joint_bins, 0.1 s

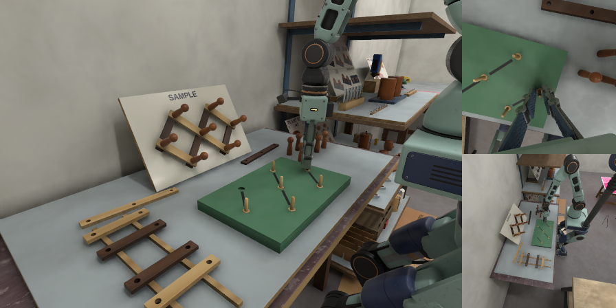R joints -9 21 -1 140 1 18 -23, 334 45 787, 0 0 -100, 51 -86 0, 18. Torso joints 291. Base. Camera 25 705 1073, 63 -69 -36, -74 -67 0

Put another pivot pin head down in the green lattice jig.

128 128 128 128 128 128 128 66 128 128 128 128
